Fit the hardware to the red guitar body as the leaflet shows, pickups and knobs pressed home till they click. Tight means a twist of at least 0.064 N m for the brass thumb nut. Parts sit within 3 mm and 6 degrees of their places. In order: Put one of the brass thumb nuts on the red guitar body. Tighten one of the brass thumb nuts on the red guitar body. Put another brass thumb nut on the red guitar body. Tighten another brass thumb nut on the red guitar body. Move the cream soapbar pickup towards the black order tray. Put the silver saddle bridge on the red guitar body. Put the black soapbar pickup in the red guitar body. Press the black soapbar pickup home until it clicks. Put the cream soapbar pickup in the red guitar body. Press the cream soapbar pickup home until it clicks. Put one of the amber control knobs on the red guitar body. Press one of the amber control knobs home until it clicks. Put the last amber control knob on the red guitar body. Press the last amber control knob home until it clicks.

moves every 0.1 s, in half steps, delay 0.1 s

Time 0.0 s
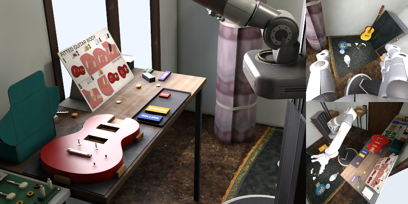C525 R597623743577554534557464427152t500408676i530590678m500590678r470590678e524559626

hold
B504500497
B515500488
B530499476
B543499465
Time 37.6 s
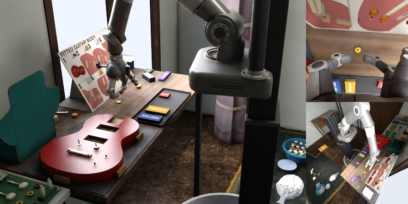C525 R456696680500600500540500592031t500472658i530624657m500526660r470624657e492542645

R495508506
R490516513
R492520509
R497518502
R502522499
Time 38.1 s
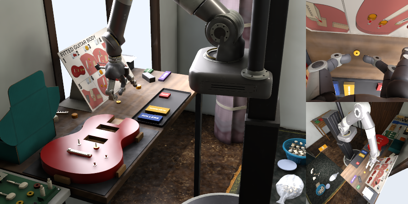C525 R454699682500600499540500592031t500472658i530624657m500526660r470624657e491545646

R501526502
R500524503
R500518500
R500512500
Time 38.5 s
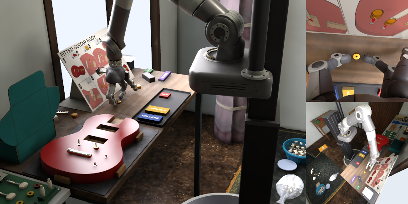C525 R455704682500600499540500592031t500472658i530624657m500526660r470624657e489549648

R500508500
hold
hold
Rt500506500m500496500
Rt500507500
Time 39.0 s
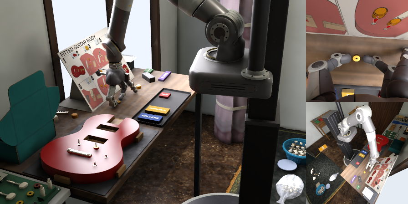C525 R455706682500600500540500592031t500472658i530624657m500526659r470624657e488550649

Rm500496500
Rm500496500
Rm500496501
Rt500502500m500496500
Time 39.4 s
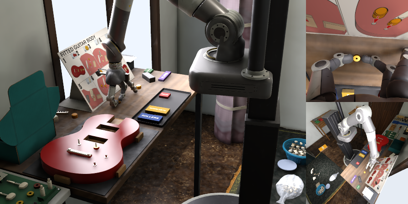C525 R455706682500600500540500592020t500478658i530624657m500521659r470624657e488550649

Rt500503500m500496500
Rt500503500m500495500
Rt500500499i500499501m500498499r500499501
Rt500501499i500494505m500496498r500494505
Ri500493506r500493506
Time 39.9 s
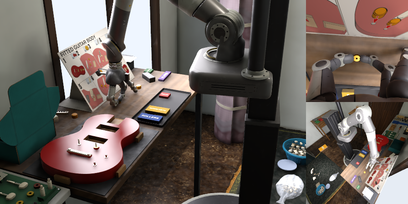C525 R455706682500600500540500592015t500479658i530624658m500518660r470624658e488550649

Rt500503499i500492506m500495498r500492506
Ri500492506r500492506
R499502498500500500500i500492506r500492506
Ri500492506r500492506
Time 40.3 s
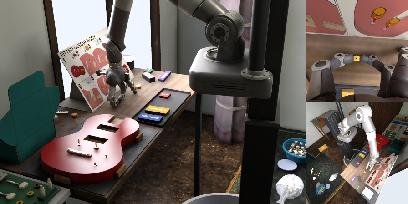C525 R455706682500600501540499592014t500479658i530618663m500517659r470618663e488550648

R500504497i500492506r500492505
R500502497i500492505r500492505
R499496496
R499488496i500492505m500496499r500493505
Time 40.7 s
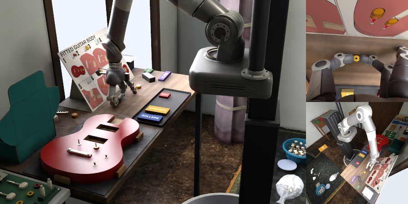C525 R455705682501600502540498592014t500479658i530613666m500516659r470613666e487550647

R500478497t500504498i500492505r500494504
R500468500i500492505m500495498r500493504
R498460501t500504498i500492505r500492505
R500462500i500492504r500492504
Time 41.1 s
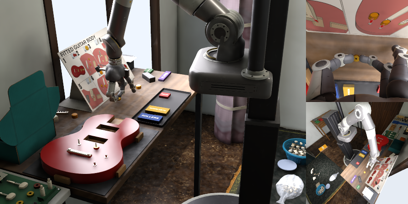C525 R455700682500600500540500592013t500480658i530604672m500516660r470605671e490546646

R500476500i500493503r500492504
Rt500504498i500495502r500494503
hold
hold
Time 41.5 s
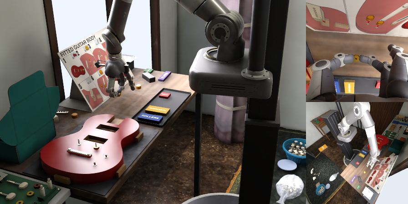C525 R455695682500600500540500592013t500480658i530596675m500516660r470596675e492542645

R499480488502492506500
R498464477504486509500
R498466464507480512500
R495478454508474517500
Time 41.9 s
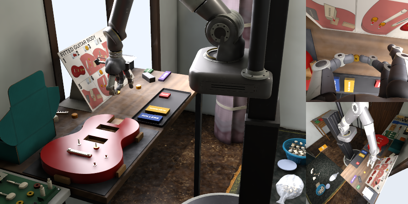C525 R454690678495600502533500594013t500480658i530596676m500516660r470595676e495538643

R493486450509472518500
R493490448510472520500
R493492445512470519500
R493492445510470517500
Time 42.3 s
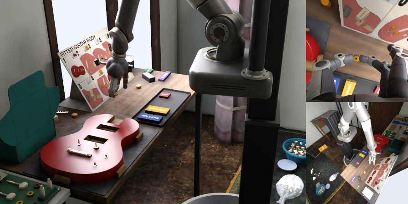C525 R452688667480598507512495599013t500480658i530596676m500516660r470595676e502531642

R492492443511470514500
R491492442511470514500
R490494437511468512500
R490494437513468510500
